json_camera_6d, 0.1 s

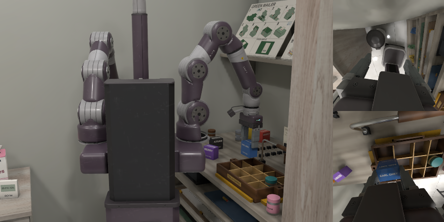R 344 131 1483, 0 97 23, 40 21 -89, 59. L -255 86 1759, 1 98 22, 100 -1 2, 94. Base. Camera 605, -1 -97 -22
{"right": {"position": [0.344, 0.131, 1.483], "rotation": [0.916, -0.095, 0.390, 0.401, 0.206, -0.893], "gripper": 0.059}, "left": {"position": [-0.255, 0.086, 1.759], "rotation": [-0.018, -0.219, 0.975, 1.000, -0.015, 0.015], "gripper": 0.094}, "base": [0.000, 0.000, 0.000]}

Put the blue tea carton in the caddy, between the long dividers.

{"right": {"position": [0.343, 0.152, 1.433], "rotation": [0.931, -0.087, 0.353, 0.364, 0.200, -0.910], "gripper": 0.056}, "left": {"position": [-0.255, 0.086, 1.759], "rotation": [-0.018, -0.220, 0.975, 1.000, -0.014, 0.015], "gripper": 0.094}, "base": [0.000, 0.000, 0.000]}
